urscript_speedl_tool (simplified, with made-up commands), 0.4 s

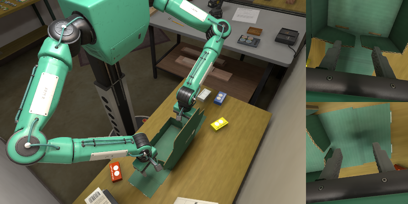R -88 888 359, 6 100 -6, -61 -1 -80, 55. L 101 895 618, 0 100 -1, -82 0 58, 55. Base. Camera 1843, -6 76 65, 100 8 0

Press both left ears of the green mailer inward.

right: speedl(in_tool([-0.044, -0.155, -0.037, 0.00, 0.30, 0.00]), a=5)
right: rq_move(156)
left: speedl(in_tool([0.000, 0.000, -0.001, 0.00, 0.00, 0.00]), a=5)
left: rq_move(126)
set_base([0.000, 0.000, 0.000])
